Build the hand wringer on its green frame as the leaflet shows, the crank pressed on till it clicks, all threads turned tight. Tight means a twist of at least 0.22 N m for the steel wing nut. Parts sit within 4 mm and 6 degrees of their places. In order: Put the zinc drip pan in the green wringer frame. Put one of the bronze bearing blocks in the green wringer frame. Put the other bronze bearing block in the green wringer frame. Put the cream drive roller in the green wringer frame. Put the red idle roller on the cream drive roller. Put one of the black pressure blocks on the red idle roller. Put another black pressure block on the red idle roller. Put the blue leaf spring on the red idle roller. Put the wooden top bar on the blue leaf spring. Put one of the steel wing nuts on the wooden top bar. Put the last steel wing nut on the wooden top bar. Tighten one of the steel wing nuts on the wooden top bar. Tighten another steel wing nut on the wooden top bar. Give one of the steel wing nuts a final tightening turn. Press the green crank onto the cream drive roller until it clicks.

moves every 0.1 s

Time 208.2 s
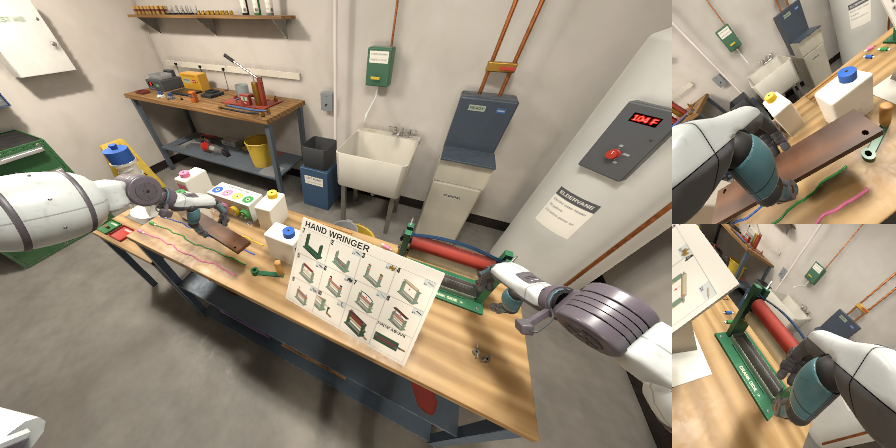C543 R606640325509598515493486599031t521532653i534584655m509584654e662591194 L391639393501600501448501415050t521478653i534408655m510407654e337550273

R513530474494489501500e506472474 L533474494
R514533473493489503500e499486474 L536474493499500499500
R515535471492488504500e502480479 L540472492
R516537469492487504500e508466490 L543471490500499499500t504471493i498515497
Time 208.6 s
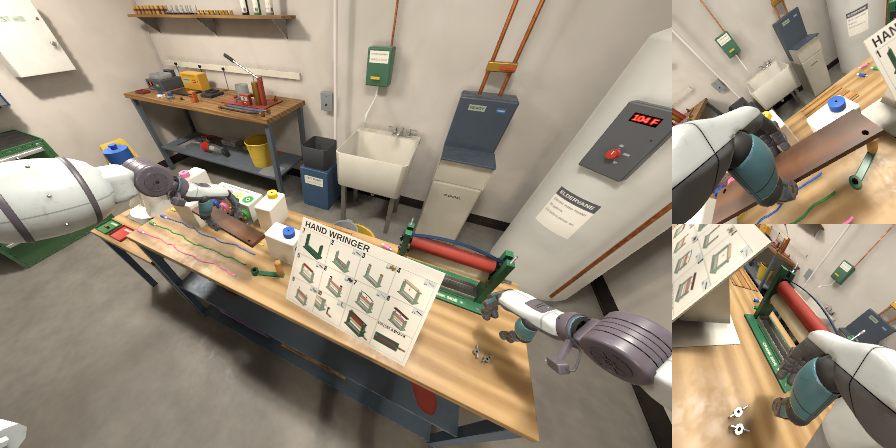C543 R612655313504600506476495597031t521532653i534584655m509584654e663580183 L408628389502600500448501415050t521478653i534408655m510407654e337548273

R515535472493487504500e510463499 L544470490
R512529477495490503500e507473500 L545471490
R508519485498494501500e504484500 L546472491499500499500
R504509492499497500500e502492500 L546474490
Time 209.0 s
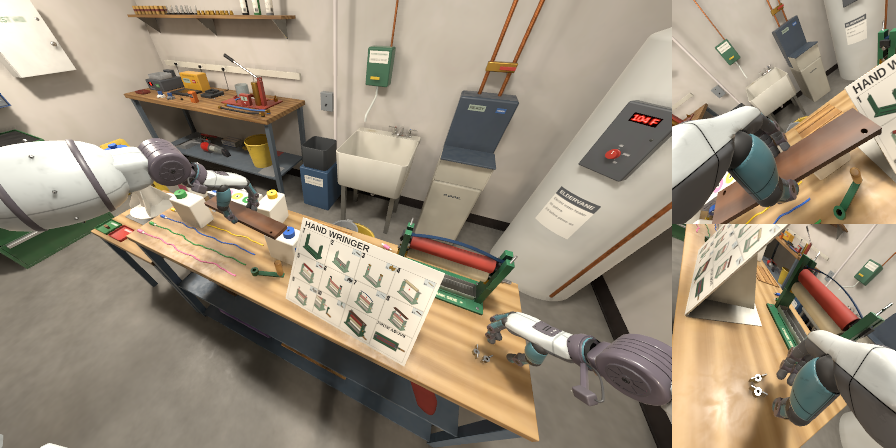C544 R616666303500600500463500593031t521532653i534584655m509584654e666568182 L427616385503600500449501414050t522478653i534408655m509408654e338547277

R501502498e500500499 L547475490499499500500
Re500500501 L548474490
L549481489
L551482491500499499500e516495528
